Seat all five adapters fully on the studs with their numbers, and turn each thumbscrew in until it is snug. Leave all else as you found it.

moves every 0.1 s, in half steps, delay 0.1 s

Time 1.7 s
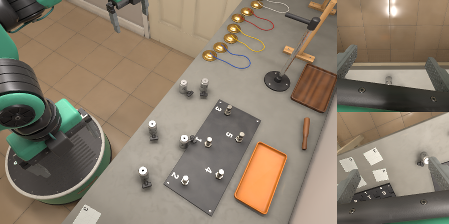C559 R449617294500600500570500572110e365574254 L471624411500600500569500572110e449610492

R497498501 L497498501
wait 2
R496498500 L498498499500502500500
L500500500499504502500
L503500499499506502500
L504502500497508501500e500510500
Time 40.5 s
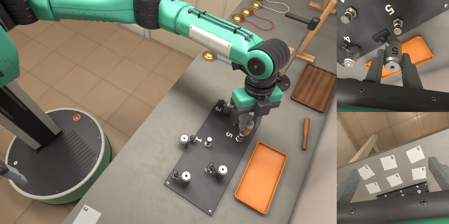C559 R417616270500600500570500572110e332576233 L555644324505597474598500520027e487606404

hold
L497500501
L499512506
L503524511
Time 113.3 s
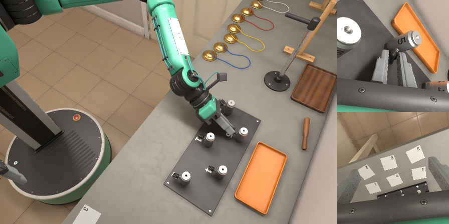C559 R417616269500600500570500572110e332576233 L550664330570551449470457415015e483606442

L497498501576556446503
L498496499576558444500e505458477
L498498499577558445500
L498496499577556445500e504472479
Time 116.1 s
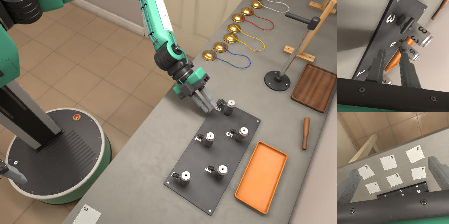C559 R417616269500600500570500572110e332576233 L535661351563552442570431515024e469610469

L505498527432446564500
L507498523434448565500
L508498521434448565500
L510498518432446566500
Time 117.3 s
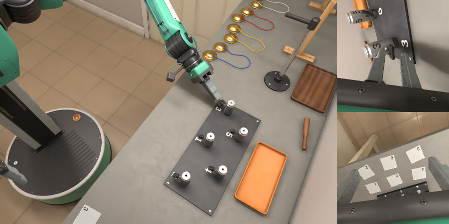C559 R417616269500600500570500572110e332576233 L542662360559552439478584550024e466610474

hold
hold
L503500495
L510504488500500500493
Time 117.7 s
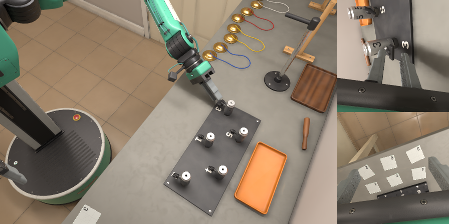C559 R417616270500600500570500572110e332576233 L543662360559552439477584549024e467611473

L512506484
L508506486502502497500
L504504493512512484500
L499500497528524470500
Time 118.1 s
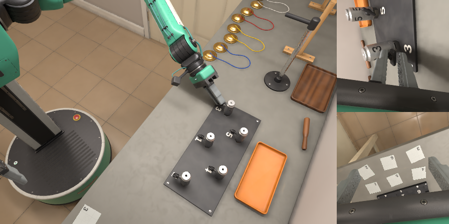C559 R417616269500600500570500572110e332576233 L545664357559552438483583553017e468612470

L498500499545538455500
L498498499558550442500
L498498499562556435500
L497498498563556433500
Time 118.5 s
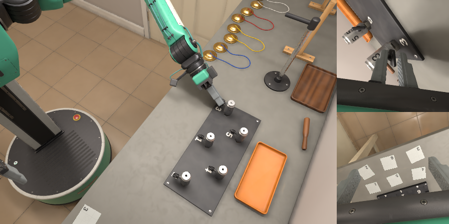C559 R417616269500600500570500572110e332576233 L545664357559552438536551578017e469612470

L497498498563556433500e507490493
L497496498563556433500
L498494499563554433500
L497498501564554436500
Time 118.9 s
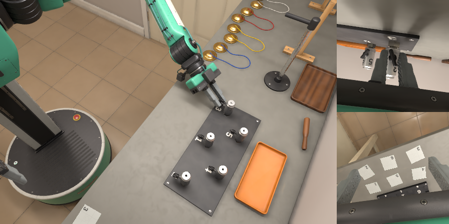C559 R417616269500600500570500572110e332576233 L545664357560551438577484562017e469610470

L497498501564556436500
L497498501563556433500
L497498501563556433500
L496498500565554434500
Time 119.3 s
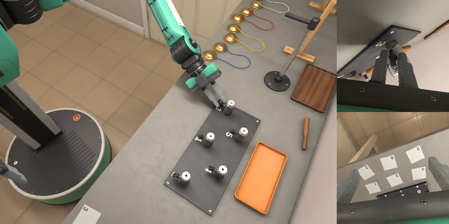C559 R417616270500600500570500572110e332576233 L545664357559551438569428506017e469608469

L497498498565554434500
L497500498564556436500e507488493
L498500499562556435500
L498500499563556433500
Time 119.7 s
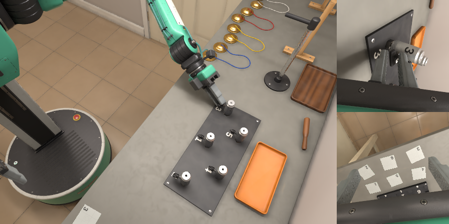C559 R417616269500600500570500572110e332576233 L545664357560551438516417447017e470606469

L498502499565556434500
L498502499564556436500
Re502502501 L498500499564554436500e506486490
L497498501562554435500
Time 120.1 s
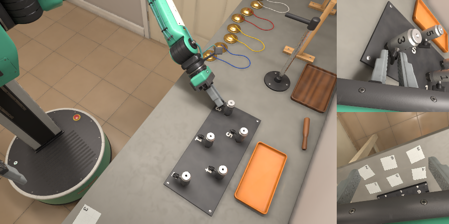C559 R417616269500600500570500572110e332576233 L545665356559552439454460421017e471604468

L497496501551546445500
L497498501540534459500
L497496501522520476500
hold
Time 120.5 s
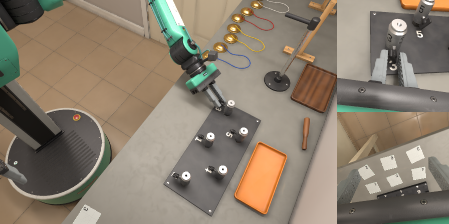C559 R417616269500600500570500572110e332576233 L545664356560552438427502432017e471603468

hold
hold
L492492505485486517507
L486488510466470535500
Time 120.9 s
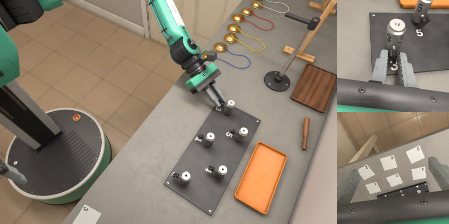C559 R417616269500600500570500572110e332576233 L545664357559552438430496429024e470603468

L485488512452458550500
L489490510444450559500
L492492505439446563500
L496496500438444565500
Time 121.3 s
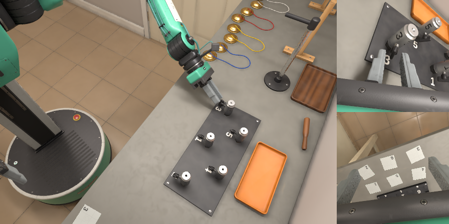C559 R417616270500600500570500572110e332576233 L543662359559552438472441424024e468605472

L498498499438446565500
L497498501437446562500
L497498501439444563500
L497496501438444565500e505500496
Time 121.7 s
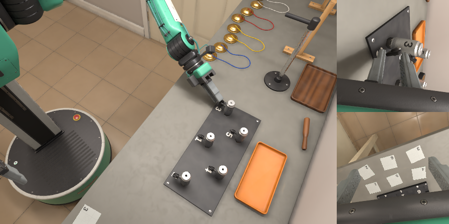C559 R417616269500600500570500572110e332576233 L543662359560552439536414462024e468606472

L497496501436446564500
L497496501436446564500
L497498501438446565500
L498496499438446565500
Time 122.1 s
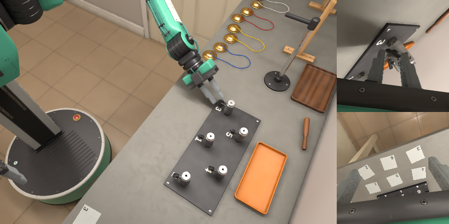C559 R417616269500600500570500572110e332576233 L543662359559552438577441525024e468607472

L497498501438444565500
L497498501440446562500
L496496500448456553500
L497496501460466541500
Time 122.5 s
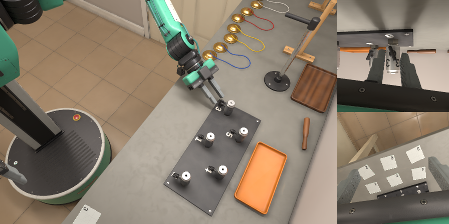C559 R417616269500600500570500572110e332576233 L543662359560552438572499569024e467608472

L498498499478480524500
hold
hold
hold
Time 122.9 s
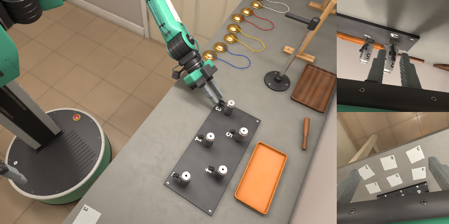C559 R417616269500600500570500572110e332576233 L543662359559552439565514575024e467608472

L500500496
L504504490500500500493
L506506487
L506506490502502497500
L505502496515512483500e509496489
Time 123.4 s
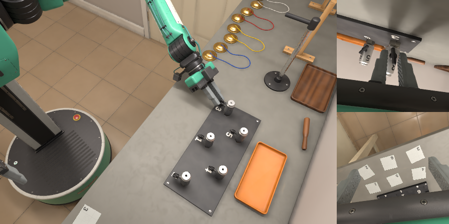C559 R417616269500600500570500572110e332576233 L544664357559552439565514575017e469610470

L499498497529526469500
L497496498545542450500
L497500501560554438500
L497498501566556433500
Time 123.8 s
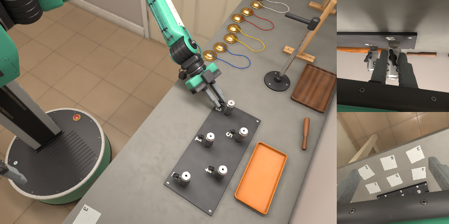C559 R417616269500600500570500572110e332576233 L545664356559551438580474554017e470608469

L498496499567558431500
L498498499567558431500
L498498499567558431500e507488493
L498500499567560431500
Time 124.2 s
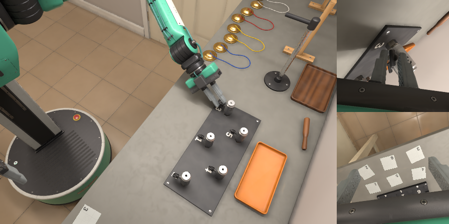C559 R417616270500600500570500572110e332576233 L545664357560552439561421493017e470606469

L498500499567560431500
L498500499567558431500
Re503502502 L498502499567558431500e507484488
L498502499567558431500
